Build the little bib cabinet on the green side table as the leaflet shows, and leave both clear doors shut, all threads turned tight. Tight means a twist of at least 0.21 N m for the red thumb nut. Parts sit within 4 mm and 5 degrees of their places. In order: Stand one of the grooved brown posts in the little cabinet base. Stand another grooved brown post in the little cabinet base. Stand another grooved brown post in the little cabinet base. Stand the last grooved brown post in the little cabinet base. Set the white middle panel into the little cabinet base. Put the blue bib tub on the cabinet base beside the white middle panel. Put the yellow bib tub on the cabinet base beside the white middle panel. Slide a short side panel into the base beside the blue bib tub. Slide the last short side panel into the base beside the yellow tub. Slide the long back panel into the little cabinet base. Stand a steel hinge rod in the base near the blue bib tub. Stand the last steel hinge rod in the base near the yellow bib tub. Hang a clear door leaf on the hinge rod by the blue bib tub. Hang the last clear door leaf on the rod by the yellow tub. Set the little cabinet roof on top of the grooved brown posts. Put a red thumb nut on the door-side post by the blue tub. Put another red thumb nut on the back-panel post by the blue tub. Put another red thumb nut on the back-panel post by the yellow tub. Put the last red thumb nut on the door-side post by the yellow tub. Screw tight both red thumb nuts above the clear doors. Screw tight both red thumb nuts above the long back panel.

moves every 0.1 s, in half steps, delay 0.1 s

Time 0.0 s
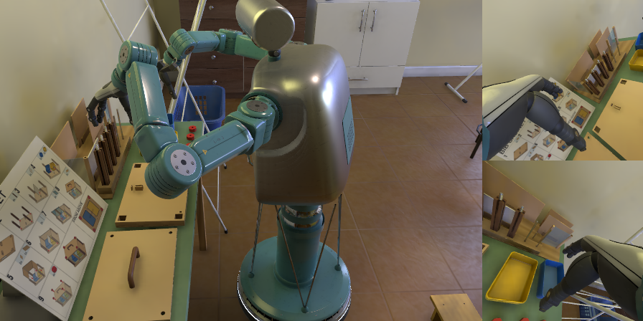C535 R425663588500600500405500531096t515488623i521606624m504606625e487633641 L421633481500600500595500469096t515512623i521394624m504394625e469624418

hold
R500492500e499508494 L502494500
R502476498e500514486 L502478498e495492505
R502460498500500502500e503510478 L504460499500500502500e490486511
R502450500e506500475 L502450498e486478514
R502448500e506494473 L502448500e485474516
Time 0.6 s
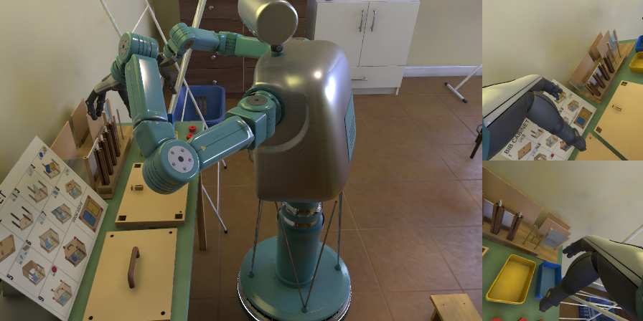C535 R426655588499600500405499531096t515488623i521606624m504606625e488634637 L422625481499600500595501469096t515512623i521394624m504394625e467621420

R500454500e506490473 L498454500e490472515
R498460500e506490473 L498460502e492474513
R498470502e508496473 L498468502500500498500e494478511
R498488502500500498500e508508473 L496484501e497488508
Re503514480 L496498501e499500506
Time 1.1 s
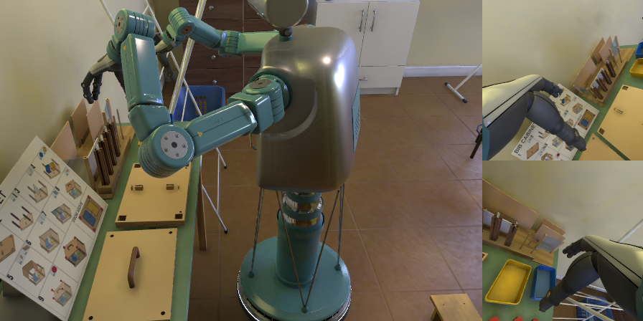C535 R426645588500600500405500531096t515488623i521606624m504606625e490633630 L421615481500600500595500469096t515512623i521394624m504394625e465615423

hold
hold
hold
hold
B499504506
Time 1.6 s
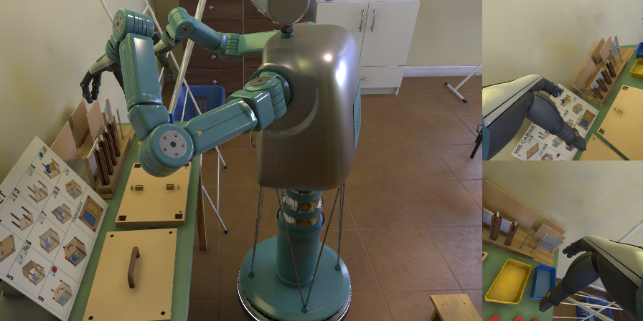C535 R426646588500600500405500531096t515488623i521606624m504606625e490634629 L421616481500600500595500469096t515512623i521394624m504394625e465616423

B498514519
B495526536
B492536551
B491543560
B490546565
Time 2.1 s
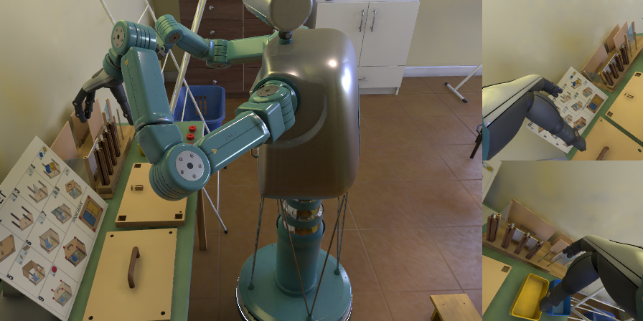C535 R417646553500600500401500516096t515488623i521606624m504606625e474634603 L429616447500600500599500484096t515512623i521394624m504394625e480616396

B490545565
B491542560
B493535549
B495525535
B497513519
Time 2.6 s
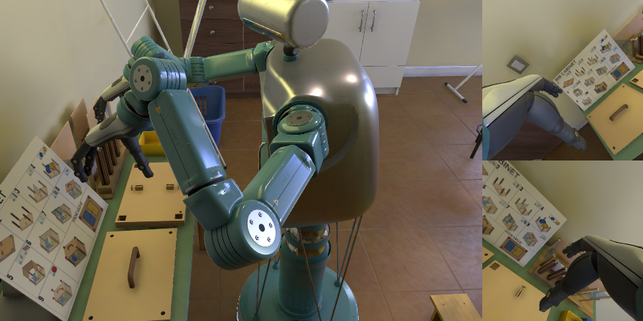C535 R414646505500600500400500496096t515488623i521606624m504606625e461634568 L446616402500600501600500504096t515512623i521394624m504394625e505616365

hold
hold
hold
hold
hold
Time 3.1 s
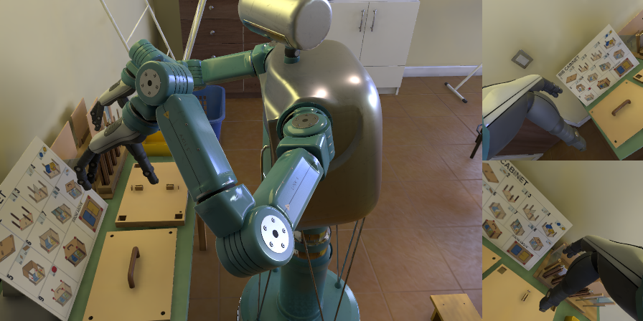C535 R414646501500600500400500495096t515488623i521606624m504606625e459634562 L448616400500600500600500505096t515512623i521394624m504394625e510616361

hold
hold
Rm500499500
Ri498500500m500485500
Ri496500500m500453485
Ri495500500m501445465
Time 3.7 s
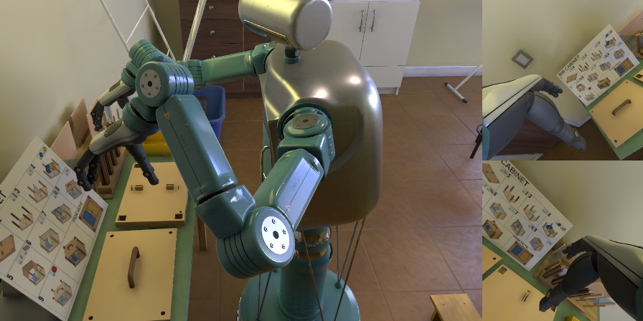C535 R414646501500600500400500494096t515488623i520606624m504596625e459634562 L448616399500600500600500506096t515512623i521394624m504394625e510616361

Rm502458453
Ri498500500m502482464
hold
hold
hold
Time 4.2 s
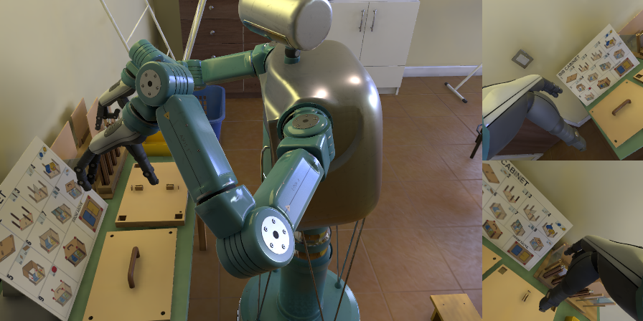C535 R414646501500600500400500494072t515488623i516605624m506544575e459634562 L448616399500600500600500506096t515512623i521394624m504394625e510616360

R491506505t500505501i500495501
R480514509t500511501i500489501
R462528520t500513501i500489501
R447540528t500513500i500488500
R434550534t500512500i500487500
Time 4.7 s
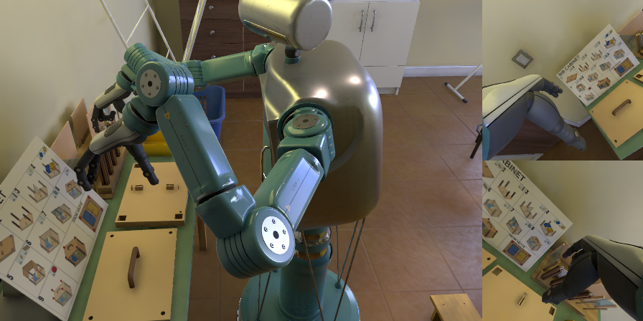C535 R407651504501600500400501494051t515502624i516592625m506543575e460636564 L448616399500600500600500506096t515512623i521394624m504394625e510616360

R428554535t500513500i500487500
R432552534t500513500i500487500
R440548531t500512500i500489500
R460536522502502502500i500495500
R478524513t500502500i500497500
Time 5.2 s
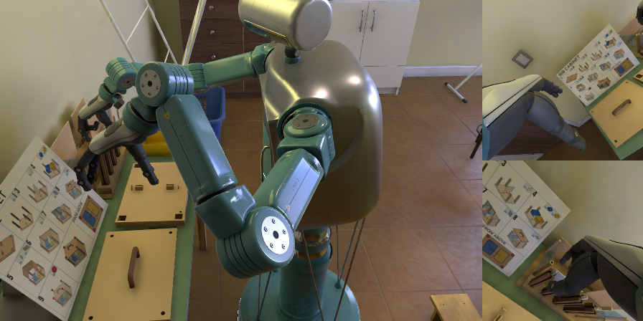C535 R392663512501600500400501495026t515518624i516574625m506543575e461638566 L448616399500600500600500506096t515512623i521394624m504394625e510616360

R491510505500500502500t500502500
Rt500504499i500493499m500500499
Rt500501500i499499500
Rt500506499i500495499
Rt500499500i500502500
hold
Rm500500501
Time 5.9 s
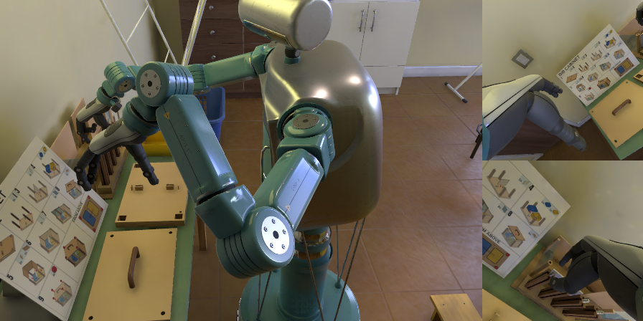C535 R390665513500600500400500495017t515524624i516569625m506543574e462639566 L448616399500600500600500506096t515512623i521394624m504394625e510616360

hold
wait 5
R500510498
R500522498
R500534500
R500540500t500502500
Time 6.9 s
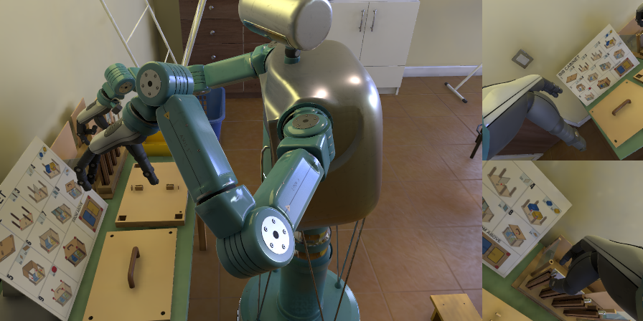C535 R390668513500600500400500495021t515521624i516572625m506543575e463641566 L448616399500600500600500506096t515512623i521394624m504394625e510616360

R500536500500498502500t500505500i500497500
R500528500
R500516500
Rt500503500i500497500
hold
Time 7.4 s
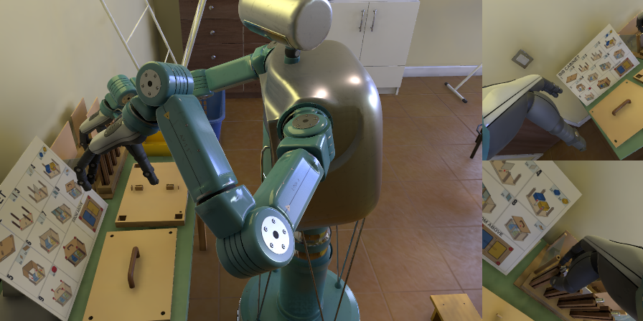C535 R390675513499600500400499494016t515526624i516569625m506543575e464644566 L448616399500600500600500506096t515512623i521394624m504394625e510616360

Rt500503500i500497500
Rt499503500i499497500
hold
Rt500503500i500497500
Rt500503500i500497500
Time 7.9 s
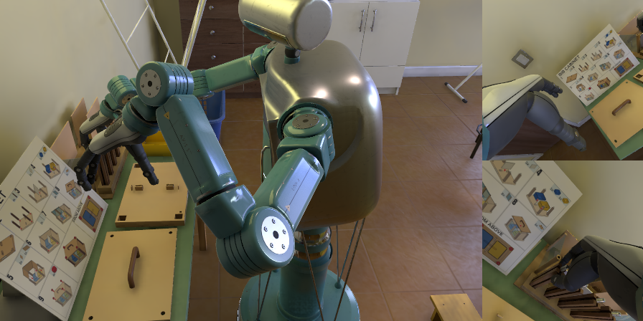C535 R390675513499600500400499494010t515530624i515565625m506543575e464644566 L448616399500600500600500506096t515512623i521394624m504394625e510616360

Rt500499500i500499500
Rt501504499i501496499m500500499
R500498500t501510497i501490497m500500497
R500490500t502515496i502486496
R500476500m500500497
R500456500t501514496i502487496m500500497e490474502
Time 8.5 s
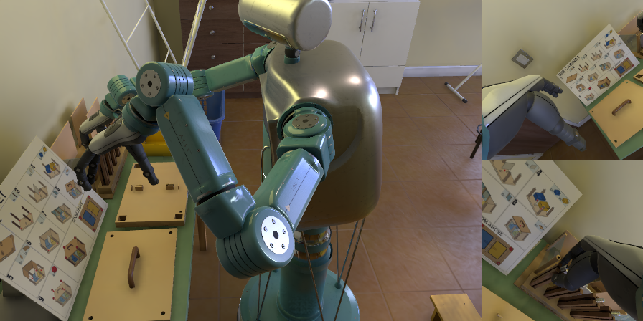C535 R390675513499600500400499494007t515531624i515563625m506543572e464644566 L448616399500600500600500506096t515512623i521394624m504394625e510616360

R500442498m500500497
R510444489m500500497
R524456477496500501500m500500497
R541480460493500505500
R555502444491500509500m500500497
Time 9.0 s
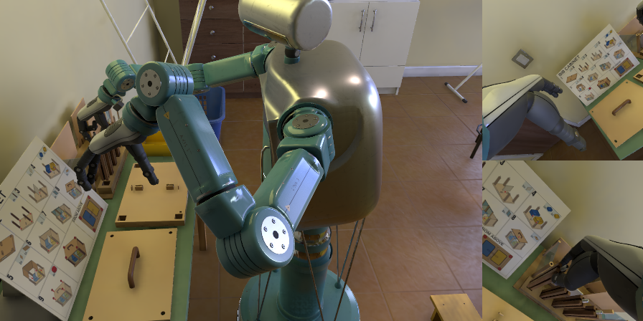C535 R393662510498600498400498494007t515532624i515563625m507544567e462640566 L448616399500600500600500506096t515512623i521394624m504394625e510616360

R565514433488500510500
R570520430489500508500m500500497
R572522428489500508500
R570522430489500508500e514534478
R564522437489500508500m500501499e514530478
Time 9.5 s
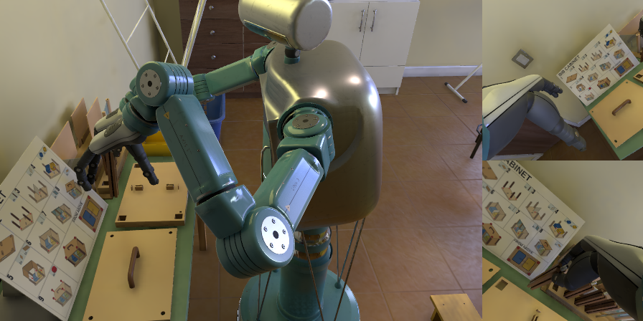C535 R409665493490599489401489495007t515532624i515563625m507544564e465648562 L448616399500600500600500506096t515512623i521394624m504394625e510616360

R553520447491500507500
R536516463493500505500
R519512481
R507506493498500500500
hold
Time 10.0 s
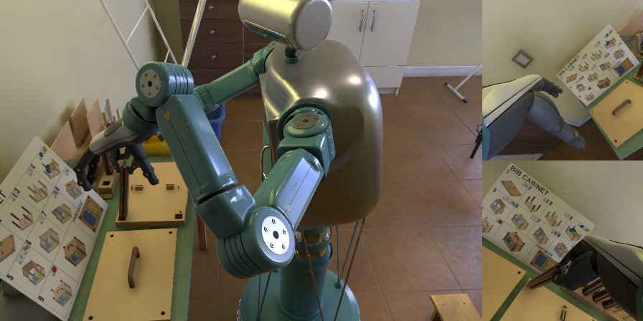C535 R420670481484597482401483496007t515532624i515563625m507545563e468655557 L448616399500600500600500506096t515512623i521394624m504394625e510616360

hold
hold
hold
hold
hold
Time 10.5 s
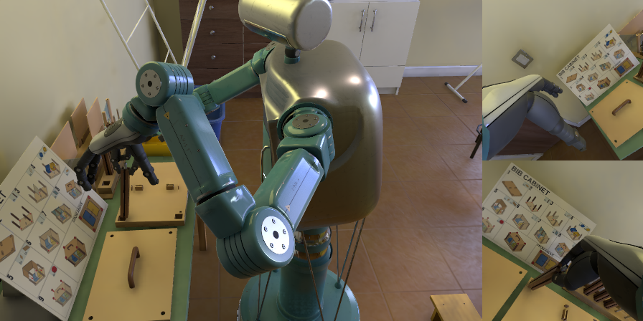C535 R420670481485597482401484496007t515532624i515563625m507545563e468655557 L448616399500600500600500506096t515512623i521394624m504394625e510616360

hold
R494504501497498504500
R490510500497498508500
R492512501
R496510501
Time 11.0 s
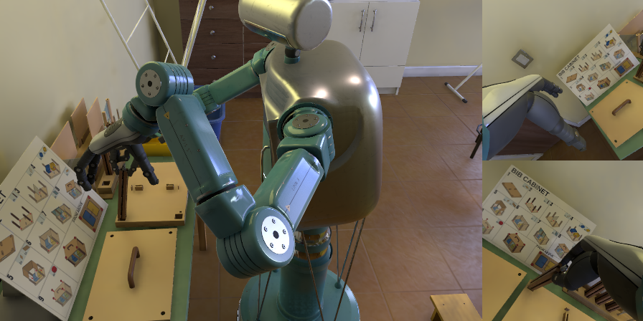C535 R419672481482596480402480495007t515532624i515563625m507545563e469656559 L448616399500600500600500506096t515512623i521394624m504394625e510616360

R501506504
R507502507
R509500509
R507500507500500498500
R491500491509500491500
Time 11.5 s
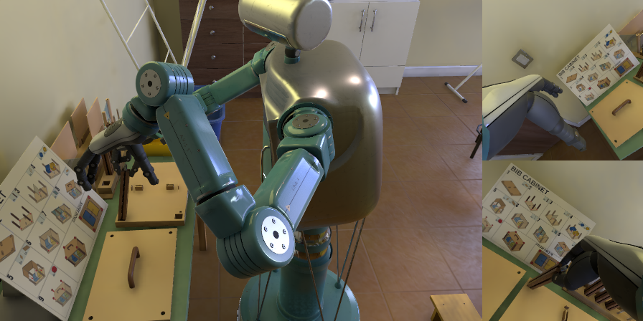C535 R420673482482596480402480496007t515532624i515563625m507545563e470657560 L448616399500600500600500506096t515512623i521394624m504394625e510616360

R476500472519500483500
R467500463524500477500
R467500463523500479500
R478502474514500488500
R490504486
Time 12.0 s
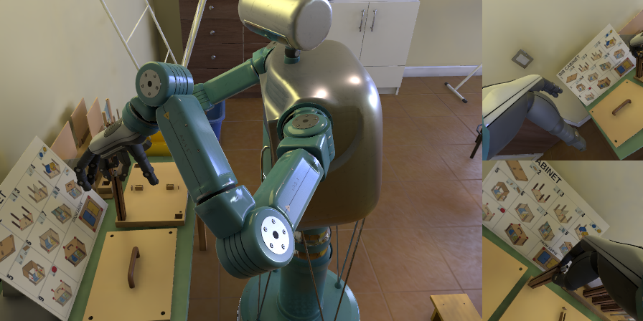C535 R414673476497600497400497494007t515532624i515563625m507545563e464649546 L448616399500600500600500506096t515512623i521394624m504394625e510616360

R497504495
hold
hold
hold
R500504500
R500508500
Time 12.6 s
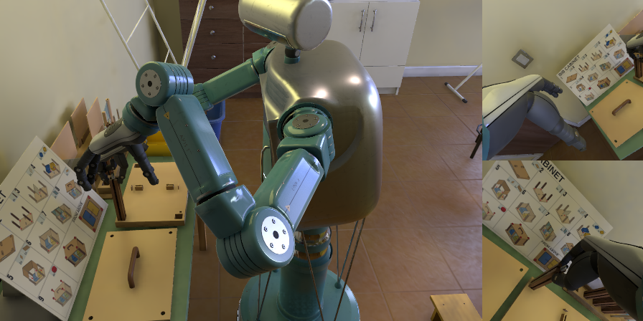C535 R413674475497600497400497494007t515532624i515563625m507545563e464648543 L448616399500600500600500506096t515512623i521394624m504394625e510616360

R500510502
R500510500t501511497i502490497
R500508500t500504499i500497499
Rt500499500i500501500
Ri500501500
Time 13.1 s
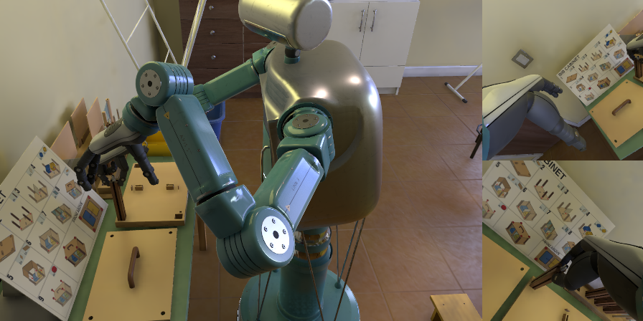C535 R413676475497600497400497494007t515532624i515563625m507545563e465649544 L448616399500600500600500506096t515512623i521394624m504394625e510616360

Rt500498500i500501500
Rt500497500i500502500
Rt500494500i500505500m500500502
Rt500494500m500499506
Rm500498507
Rm500499507
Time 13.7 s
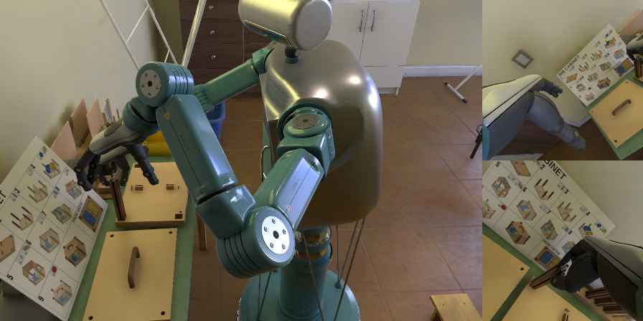C535 R413676475497600497400497494016t515525624i515569625m507544565e465649544 L448616399500600500600500506096t515512623i521394624m504394625e510616360

Rm499500505
Rm499501504
hold
hold
R500488500
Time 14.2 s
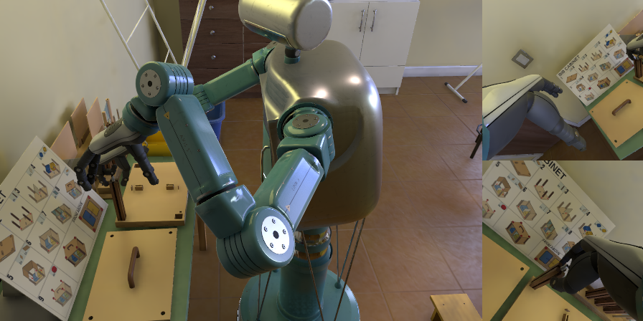C535 R413676475497600497400497494019t515524624i515571625m506543574e465649544 L448616399500600500600500506096t515512623i521394624m504394625e510616360

R500474502
R497460508e487474504
R491452519t501498500i500502500
R479460543502500498500
R467474566t500498500
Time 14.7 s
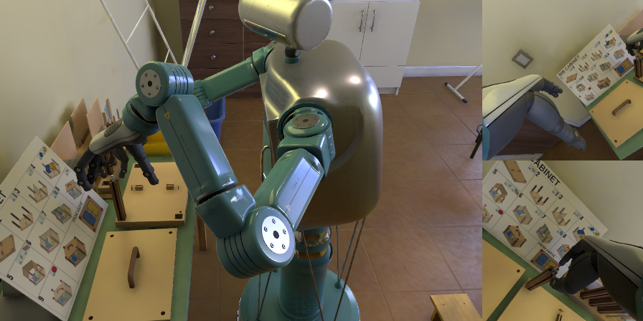C535 R412669477497600497400497494019t515523624i515571625m506544574e463644545 L448616399500600500600500506096t515512623i521394624m504394625e510615360

R460488585
R457494594
R455498596502500498500
R455498596
R455498596
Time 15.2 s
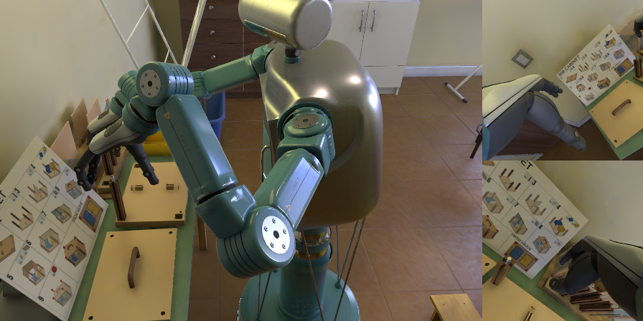C535 R401665501499600499400499494022t515521624i515573625m506544574e463643563 L448616399500600500600500506096t515512623i521394624m504394625e510615360

R455498596502502498500e507486558
R458500591
R461502579
R473504557
R485504532
